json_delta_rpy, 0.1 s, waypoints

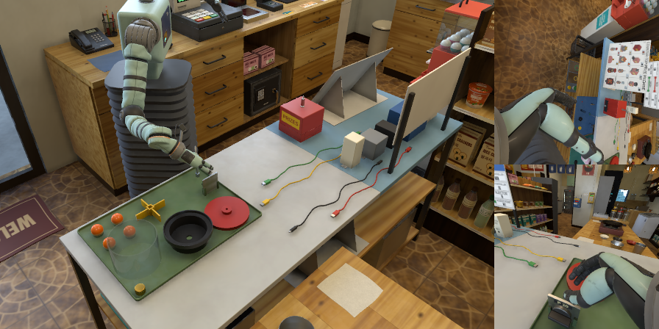R 307 -645 128, 44 42 -79, 68 -73 -1, 18, tips 13 24 104, 20 54 105, 5 54 105. L 298 299 374, 36 -93 -8, -39 -23 89, 81, tips 13 10 103, 18 -89 104, 3 -90 105. Base. Camera 473 -1816 1063, -2 79 -62, 100 2 1

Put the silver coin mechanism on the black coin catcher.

{"right": {"position": {"x": 1.2, "y": 6.2, "z": -22.9}, "thumb": {"thumb_x": 0.0, "thumb_y": -0.2, "thumb_z": 0.0}}, "left": {"position": {"x": 0.7, "y": 0.7, "z": -0.4}, "rotation": {"roll": 0.4, "pitch": 0.0, "yaw": -0.6}, "middle": {"middle_x": 0.0, "middle_y": 0.1, "middle_z": 0.0}}, "base": {"forward": -0.1, "left": 0.5, "turn_left": 0.0}}
